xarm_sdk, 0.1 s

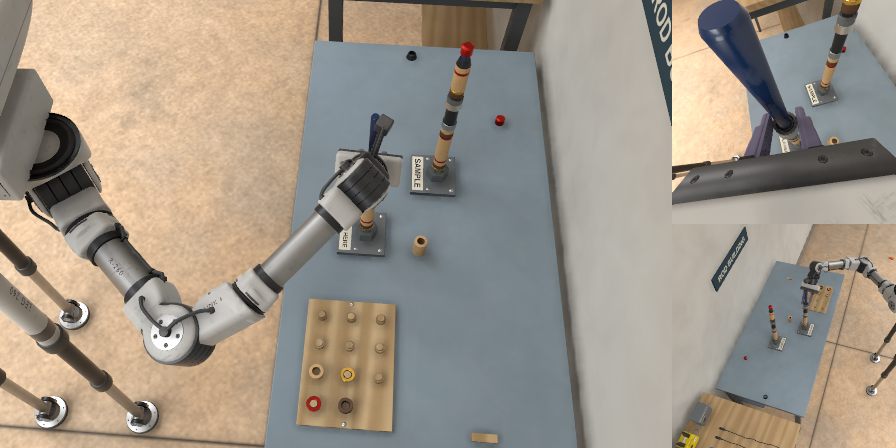R 779 95 303, 10 73 -68, 99 -13 1, 32. Base. Camera 725 -598 1267, -1 49 -87, 100 2 0
arm.set_servo_cartesian([779.1, 95.3, 303.4, 178.9, -47.4, 83.4])
arm.set_gripper_position(247)
base.move(0.0, 0.0, 0.0)

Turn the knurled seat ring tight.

arm.set_servo_cartesian([778.2, 96.4, 302.4, 178.9, -47.4, 62.9])
arm.set_gripper_position(216)
base.move(0.0, 0.2, 0.0)
